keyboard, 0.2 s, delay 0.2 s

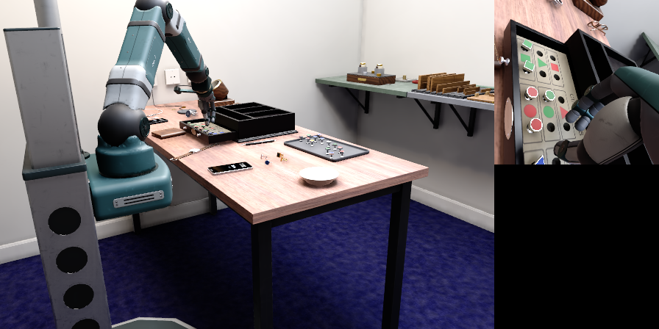R -161 348 1609, 4 100 5, 20 -6 98, 24, tips 15 27 124, 21 66 125, 4 66 126. Base. Camera 419, -1 31 95, 100 3 0

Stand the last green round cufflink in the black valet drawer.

> d23 f1 s38 e2 l1 x1
